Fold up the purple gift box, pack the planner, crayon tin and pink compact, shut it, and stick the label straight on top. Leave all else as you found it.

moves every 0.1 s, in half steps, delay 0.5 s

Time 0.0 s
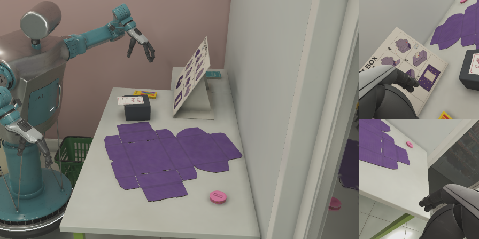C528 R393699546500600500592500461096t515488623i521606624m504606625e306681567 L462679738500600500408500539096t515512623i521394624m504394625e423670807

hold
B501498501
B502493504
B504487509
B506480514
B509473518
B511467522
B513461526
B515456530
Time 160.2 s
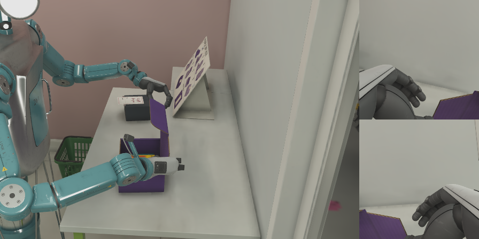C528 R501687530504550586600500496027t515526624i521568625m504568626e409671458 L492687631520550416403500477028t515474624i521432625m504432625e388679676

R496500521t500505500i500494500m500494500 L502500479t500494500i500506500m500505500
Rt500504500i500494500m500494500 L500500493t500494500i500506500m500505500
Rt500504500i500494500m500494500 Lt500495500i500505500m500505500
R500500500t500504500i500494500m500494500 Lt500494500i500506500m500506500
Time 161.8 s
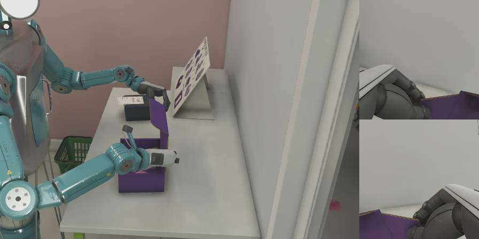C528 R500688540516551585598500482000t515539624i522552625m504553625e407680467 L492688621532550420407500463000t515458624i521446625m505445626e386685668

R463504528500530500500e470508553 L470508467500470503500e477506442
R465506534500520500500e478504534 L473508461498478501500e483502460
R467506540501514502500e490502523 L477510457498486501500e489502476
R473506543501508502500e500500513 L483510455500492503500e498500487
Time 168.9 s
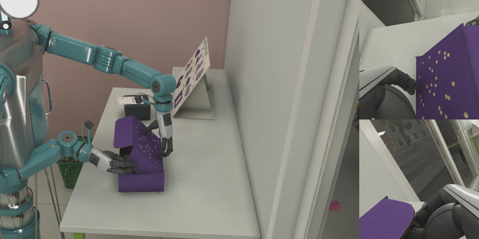C528 R470705550590531531533500406001t516536624i521553625m505553625e367697511 L489701580462587532443451566092t514507624i519400626m504401626e442643630

hold
hold
R497500500500496497500t500498500i500502500m499503500 Lt501498500
R482498493504478495500t500492500i500508500m499509500e490498437
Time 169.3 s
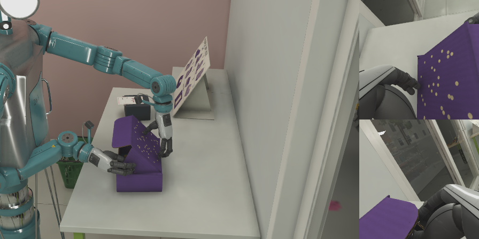C528 R471705550589532532533500406013t515532624i521560625m505560625e367697511 L488702580462587532443451566092t515507624i522400625m504401626e442644630

R466496485506458491500t500487500i500513500m500514500 Li500501500
R463496465509446488500t500483500i500516500m500517500 Li500501500
R470494447509444488500t500483500i500516500m500516500
R479488436507450490500m500511500e490436354 Li500501500
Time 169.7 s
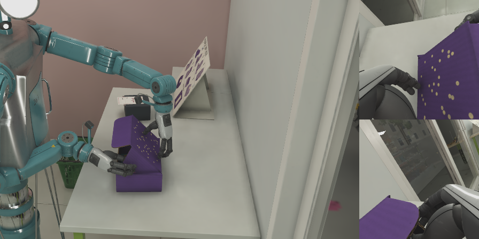C528 R471705550589531532534500406022t515528624i521566625m505565625e367697511 L488702580462587532443451566092t515507624i522400625m504401626e442644630

R488478434507460492500e480436394 Lt500499501
R499454453504476495500e483456440
R510432477e495480474
R518422501e512502496
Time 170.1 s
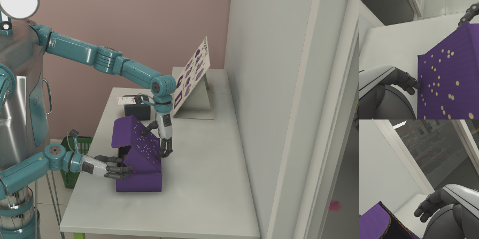C528 R464704546577523559560501420051t515514624i521580626m504581625e364694490 L488702580462587532444451566091t515506624i522400625m504401626e442644630

R520428517e530512503 Li500500501
R517452535
R510480550 Lt501500500
R505500564 Lt500501500
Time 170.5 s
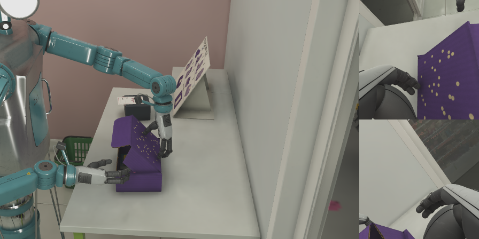C528 R462696536562518577578500437068t515505624i521588625m504589625e361682467 L488702580462587532444451566090t515506625i521400625m504401626e442644630

R504512565
R505528544497500502500e512522539
R508538517494500505500 Li500499500
R512538503492498509500 Lt500496501i500503501m500502500
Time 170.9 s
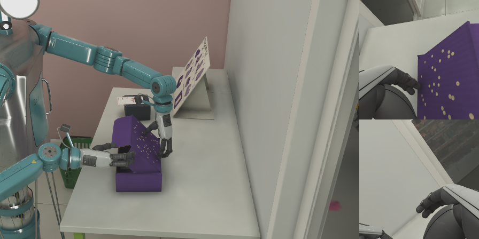C528 R465684542562518576578500437068t515505624i521588625m504589625e367686470 L488702580462587532444451566090t515505625i521400626m504401626e442644630

R517534502488498511500 Lt500490502i500506501m500503500
R522528503486500511500t498500500 L498502501500500500500t500485502i500510502m500505500
R524526502487500510500t497500500 L498502501499498498500t501486502
R522524503487500510500 L496504501496496498500t501493501i500507501
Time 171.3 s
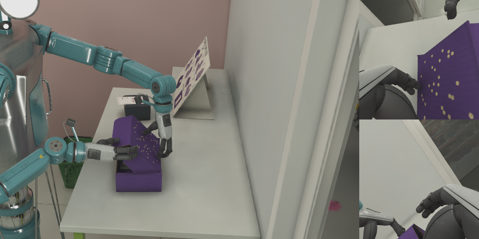C528 R466688551562519576578500437068t516505624i521588625m504589625e369691478 L488702580462587532444451566091t515506625i521400626m504401626e442644630

R517526502486500511500t496502500 L491508502495494496500t501500500i500503500m500499500
R507534502486502511500 L487512502490492490500t501505499i501500499m500498500
R498542501487502510500t496504500e508502504 L484516505485488486500t501507499i501499500m500497500
R496542501486502508500 L482516503483488488500t501507499i501497500m500497500
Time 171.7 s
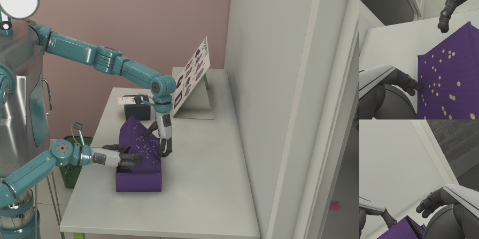C528 R470694551560530574578500437070t517504624i521588625m504589625e374692478 L488702580462587532443451566077t514496627i520404627m504404626e442644630

R496538501486500508500t497506501 L484516502486490488500t501507499i501497500
R494534499486502511500t499507501 L486518501486492488500i501497499
R490528500487502510500 L487518500488494487500t501504499
R479510498492502506500t501508501 L490516500491496492500t501501500
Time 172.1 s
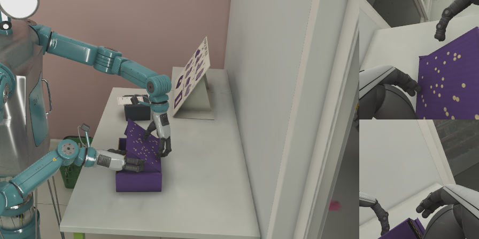C528 R472701552557541572578501438072t515501624i521588625m504589625e379692478 L487703580466591524437459566075t514495627i520406626m504404626e441646636

R472494496 L493514500495498496500t502501500i501499500
R482488496t503507500 Lt502502500i501499500
R493492498t504506500 L496510501499500498500m500499500
R502496499t505505500
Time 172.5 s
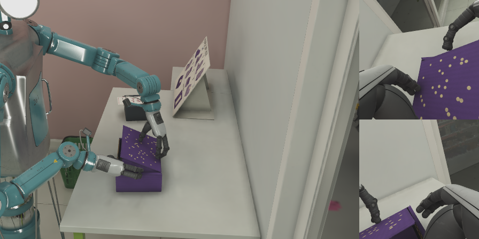C528 R470709552553551567578500437072t512502624i521588625m504589625e379692479 L484705580475596512429473565083t514501626i520404626m504402626e437652647

Rt505504500 Lt502500500i501500500
Rt505504500 Lt502498500i501501500m500501500
R499490486t506504500e501492482 L490512500496500498500t502496500i501503500
R490482460e493478455 L480518500491500492500t502497500i501502500
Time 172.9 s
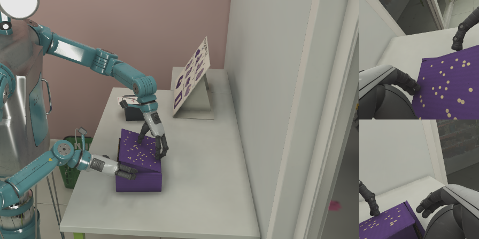C528 R465709551553554566578500437068t511506624i521588625m504589625e377692478 L484706580478597508427478565085t513502626i520403626m504402626e435654650

R487476440500500500500t505503500 L476524501486500485500t502499500
R491474432497496500500 L478526501483500480500t502501500i501501500m501500500
R503472430492486499500t501500500 L484526502483498480500t501502500i500499500
R515470431483474500500t498497500e543410395 L490522503485500484500t501503500
R526470438476464501500t497506500i500495500m500494500e566392395 L493518500489500488500i500498500m501500501
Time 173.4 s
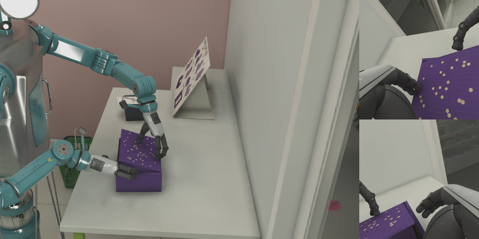C528 R465709550553554566578500437067t514506624i521588625m504589625e376691477 L484707580479597507427479565085t513502625i520402626m504402626e434654651

R531472451470460500500t497512500i500489500m500489500e572388416 L496516501494500495500
R535474473470462500500i500488500m500488500 Lt502503499
R540480497473464501500t499511500i500488500m500488500 L497514502498500501500t503504499i500499500m500499500
R544486519476464501500t500509500i500488500m500488500 L497508502500500503500t503505499
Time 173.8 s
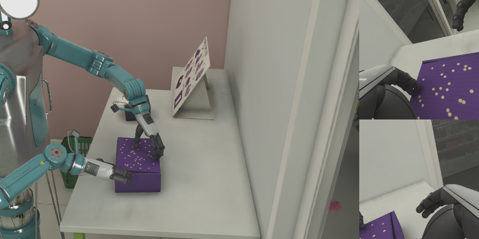C528 R463704537550556566581498441065t519509624i521588625m504589625e376682462 L481709580493600496424498565084t514501625i521403626m503401625e427660659

R548488534476464501500t500507499i500494499m500497499 L498496501503500508500t504505499
R550488543474466502500t500498500i500498500m500499500 L500476500505500506500
R551488547474464502500t500502500i500498500m500497500 L502456499t501500500e517472502
R536488538480472500500t501510498i500492499m500495499 L501456502t499499501
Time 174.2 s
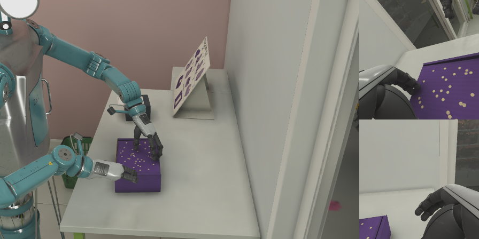C528 R469698527532569565593489466047t515517624i521579626m504579625e390660444 L481710579499600491425505566087t512503625i521401626m504401626e425662662

R517492520490486500500t500501500i500498500m500498500 L500478503
R504498505497496500500t500503500i500497500m500498500 L500494500t499499500
Rt499497501i500503501m500500501
hold
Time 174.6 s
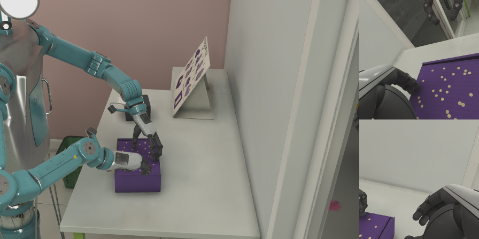C528 R478696532515581557599486493031t515525624i521569625m504572625e405657446 L480709580495600493425501566093t516507624i521400626m504400625e426661661

L500498500
R500488500t500499500e491504504 L500488500e492506493
R499470498e481504512 L500470500e482504483
R497456500e478498517 L499456498e479494478
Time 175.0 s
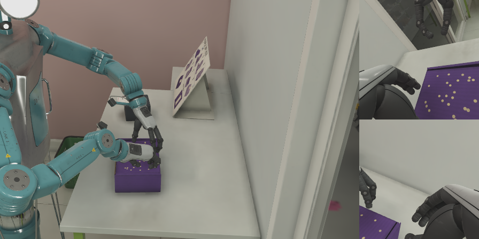C528 R482695537508586551599487507024t516528624i521566625m504568625e413657450 L480703580495600493425501566092t515506625i521400626m504400626e427657662

R498452501e479494518 L499452498e479486478
R500458500e480494520 L500458500e479484478
R502470499e478496521 L501470502e479486478
Re483508520 Le484500482
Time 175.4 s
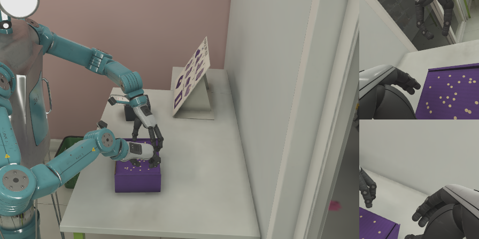C528 R483693537508586551599486507026t515527624i521567626m504568626e413657450 L480701580495600493425501566091t515506624i521400626m504400626e427658662

hold
hold
L502498499500500500500
L500498500
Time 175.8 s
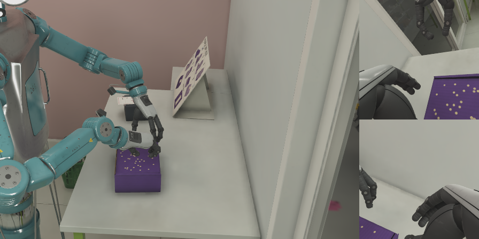C528 R482682537508586551599486507026t515527624i521567626m504568626e407656455 L480690580495600493425501566091t515506624i521400626m504400626e421655656

hold
L494500515500498500500t500494500i500504500m500504500
L480500543500494497500t500489500i500510500m500510500
L463502573500488493500t500488500i500511500m500511500
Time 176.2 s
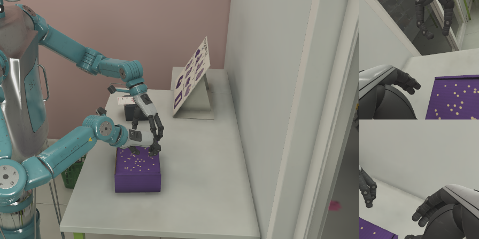C528 R483682537508586551599487507026t515527624i521567626m504568626e406657457 L480691580495600493425501566091t515506624i521400626m504400626e420656655

L449502599498484491500t500488500i500510500m500511500
L442502609498484491500t500488500i500510500m500512500
L440500613500482490500t500488500i500510500m500512500
L437500613499480488500t500489500i500510500m500512500
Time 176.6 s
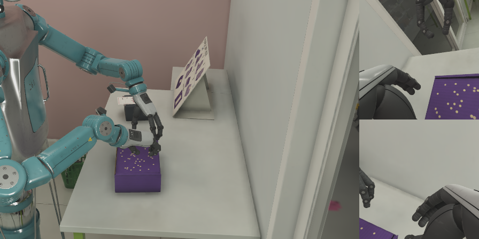C528 R483682537508586551599487507026t515527624i521567626m504568626e406657457 L479690582495600493424501565086t515503624i521403626m504402626e420656656

L436500614499480488500t500491500i500512500m500513500
L437500613499480488500t500492500i500508500m500506500
L438500610499478488500t500498500i500507500m500506500
L440500606499478488500t500497500
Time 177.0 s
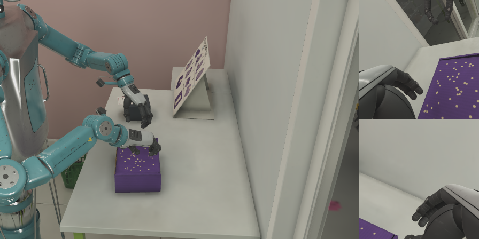C528 R482682537508586551599486507026t515527624i521567626m504568626e406657457 L469691602503600492417507556057t515488624i521417626m504417626e405657674

L444500598502480489500i500504499m500503499
L449500591502480489500t500499500i500501500m500501500
L453500583500482490500t500498500
Re499500498 L455500574498484491500e499372508
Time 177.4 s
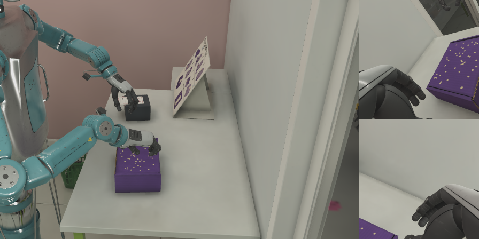C528 R482682537508586551599486507026t515527624i521567626m504568626e406657457 L456690626514599492411516543034t515477625i521429626m504429626e381648692

L459500571498484491500e496404498
L457500585499478488500e481424494
L450502600499474486500e476440491
L453506611498468481500e472462493
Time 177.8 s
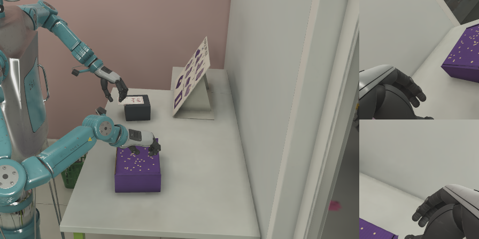C528 R482682537508586551599486507026t515527624i521567626m504568626e406657457 L445690647524597495407524529029t515476625i521432625m504432625e364624703

L457514613496462478500
L472522599496462478500
L495530576499464478500
L507526545499474486500
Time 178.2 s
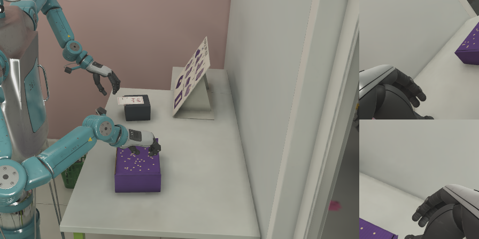C528 R482682537508586551599487507026t515527624i521567626m504568626e406657457 L436690664531595498406531516028t515475625i521432626m504432626e362601704

L504514519500488493500
hold
hold
hold
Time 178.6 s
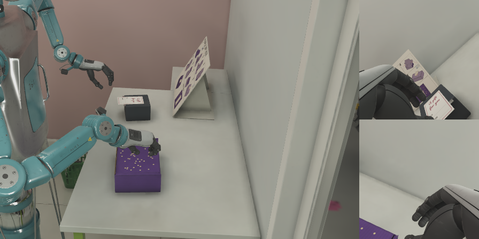C528 R482682537508586551599486507026t515527624i521567626m504568626e406657457 L429693686545589505411546492028t515475625i521432626m504432626e358598703

hold
L500498497
hold
hold
hold
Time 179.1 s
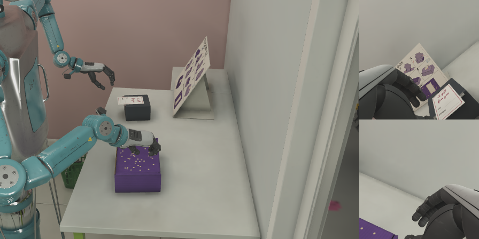C528 R482682537508586551599487507026t515527624i521567626m504568626e406657457 L430696690549586509415550484028t515475625i521432626m504432626e359604704

L502526493504500479500
L506552485509500458500
L507564480510500450500
L508558481508500451500
R500500500 L516548488507500462500
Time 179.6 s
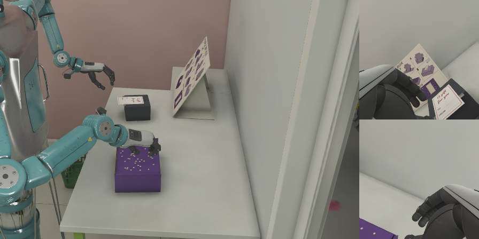C528 R482682537508586551599487507026t515527624i521567626m504568626e406657457 L430695690549587509415550484028t515475625i521432626m504432626e359604704

L526538495507500472500t500497500i500505500m500504500
L535528503504498482500t500497499i500503499m500502499
L535518506500498490500t500492498i500506498m500503499
L530508507500500497500t500499500i500502500m500501500
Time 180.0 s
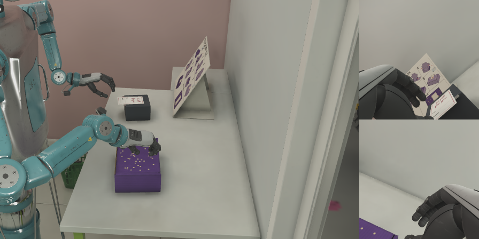C528 R482682537508586551599487507026t515527624i521567626m504568626e406657457 L433705687571569513432573488028t515475625i521432626m504432626e361622703

L524502505t500496500i500504500m500502500
L514500502t500502501i500499501
L506500501t500497500i500505500m500505500
Lt500497500
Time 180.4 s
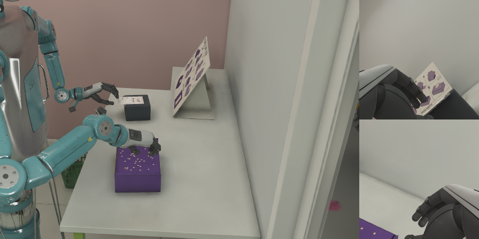C528 R482682537508586551599487507026t515527624i521567626m504568626e406657457 L439712687583554515447584490023t515472624i521435625m504434625e363642697

Lt500496500i500505500m500505500
Lt500497500i500505500m500505500
Lt500497500i500505500m500505500
Lt500497500i500506500m500505500
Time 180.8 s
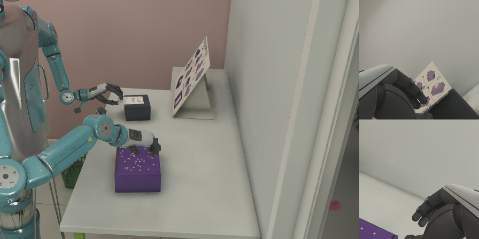C528 R482682537508586551599487507026t515527624i521567626m504568626e406657457 L443712688583553515448585491018t515469624i521438625m504436625e365644696

Lt500496500i500505500m500505500
Lt500496500m500505500
Lt500496500i500501499
Lt500497499i500504498m500501499
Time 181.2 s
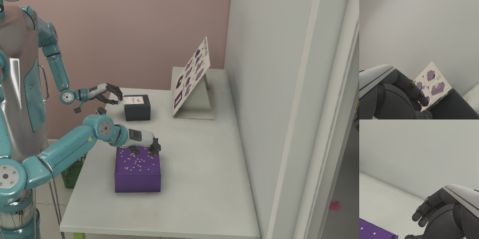C528 R482682537508586551599487507026t515527624i521567626m504568626e406657457 L443712688583553515448585491008t515466624i521444626m504442625e365644696

Lt501491497i499508497m500503498
Lt501485494i499511496m501505497
L500500500t501484494i499512496m501506497
L503490500
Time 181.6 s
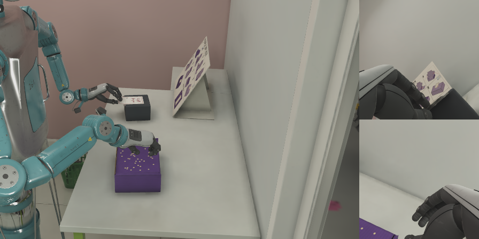C528 R482682537508586551599486507026t515527624i521567626m504568626e406657457 L443712688583553515448585491002t515464625i521447626m504447626e365644696

L504480499
L510464503499500508500
L511450502498500514500
L506434501498500514500
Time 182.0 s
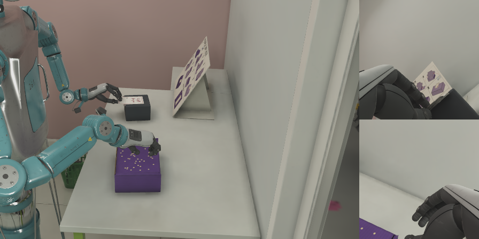C528 R482682537508586551599486507026t515527624i521567626m504568626e406657457 L443712688583553515448585491000t516462624i521449626m504447625e365644696

L499426498498500511500
L489416498
L482418496
L486446498
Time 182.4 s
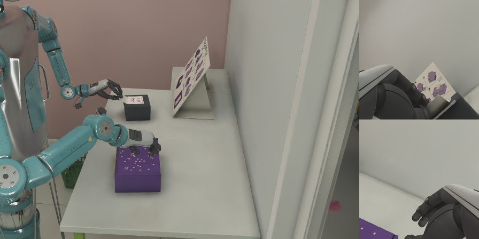C528 R482682537508586551599487507026t515527624i521567626m504568626e406657457 L444706688581556515445583490000t516461624i522450625m505449625e365639698

L494480499
hold
hold
hold
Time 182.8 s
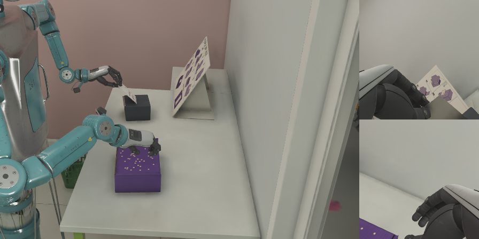C528 R482682537508586551599486507026t515527624i521567626m504568626e406657457 L443690688577562515439579489000t516460623i522451625m505449625e362623703

R500524500 L506482475498502501500
R498548501500498500500 L513466445
R497558500 L522468410499504498500t502487496
R497554500 L529484385499504498500
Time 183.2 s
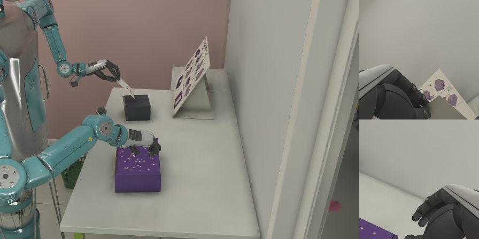C528 R482682537508586551599487507026t515527624i521567626m504568626e406657457 L442686687578561515440579489000t516460623i522451625m505449625e361616704

R497536500 L534496372499504498500
R500512500499500498500 L537500369500504500500e536602478
R500500500 L538500371500504500500
L538500374
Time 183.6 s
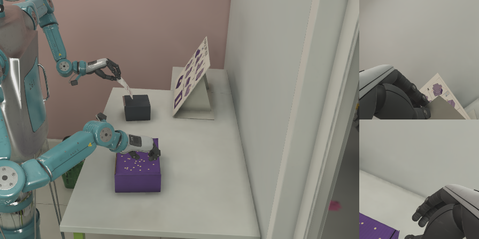C528 R482689537508586551599487508026t515527624i521567626m504568626e405659457 L444681680577562514439579489000t516460623i522451625m505449625e361615704

R500500500 L538500374498504501500
L538500371e560606427
L538500371e565598413
L536504372499504498500e564588402
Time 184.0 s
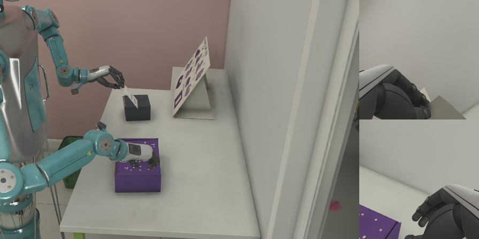C528 R482695537508586550599486508026t515527624i521567626m504568626e403661458 L451680653578561511439579490000t516460624i522450625m505449625e366631701

L535508371e560576394
L535512371e556564385
L534516372e549550383
L530520377498504501500e540538387
